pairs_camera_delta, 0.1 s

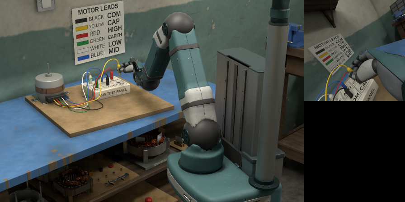R -131 -137 2030, -85 -1 53, 49 -39 78, 6, tips 16 38 123, 23 59 125, 7 58 124. Base. Camera 760, 0 -93 -37

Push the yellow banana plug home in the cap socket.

position x=-6 y=+11 z=+22 rotation rx=+1.4 ry=-2.8 rz=+8.1 grip=-6 thumb thumb_x=+0 thumb_y=+19 thumb_z=-8 index index_x=-1 index_y=-10 index_z=-4 middle middle_x=-1 middle_y=-9 middle_z=-5 | base forward=+0 left=+0 turn_left=+0.0
